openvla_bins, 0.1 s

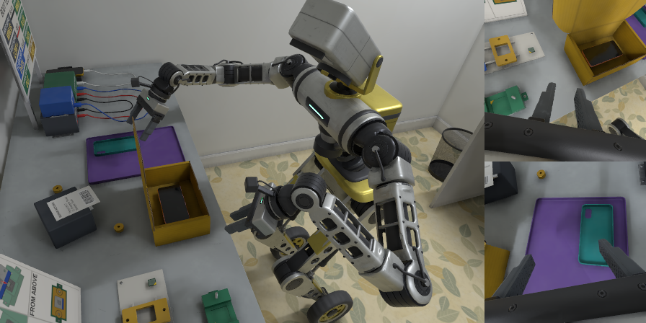R -343 -108 1172, -57 80 20, -58 -56 59, 97. L -20 139 823, -72 38 58, 27 -62 74, 30. Base. Camera 817, 7 -75 -66

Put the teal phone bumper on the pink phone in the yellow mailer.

117 126 135 128 137 136 235 128 128 128 128 128 128 69 128 128 128
